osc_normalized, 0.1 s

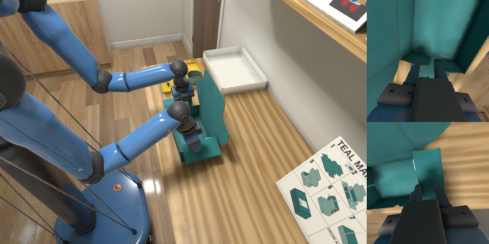R 512 -117 118, 29 5 -96, 1 -100 -5, 36. L 546 131 85, 12 1 -99, -99 2 -12, 39. Base. Camera 323 -628 867, 18 64 -75, 96 -28 -2

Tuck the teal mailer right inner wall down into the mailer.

[0.016, -0.046, -0.009, 0.091, 0.023, -0.008, -0.18, -0.001, 0.000, -0.014, 0.000, 0.000, 0.000, 0.23, 0.000, 0.000, 0.000]
